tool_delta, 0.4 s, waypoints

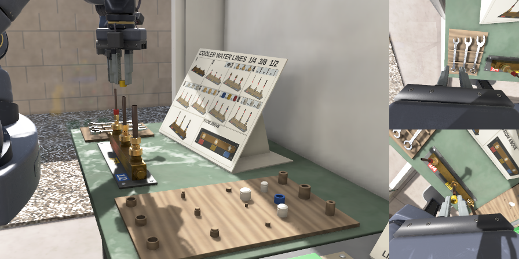R -173 140 1002, 0 100 0, 97 0 -25, 16. L -263 182 1326, 0 100 0, 34 0 -94, 24. Base. Camera 1131, 0 26 97, 100 -1 0

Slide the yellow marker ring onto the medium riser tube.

R500500539500500500496 L500500500500500500500 B500500500
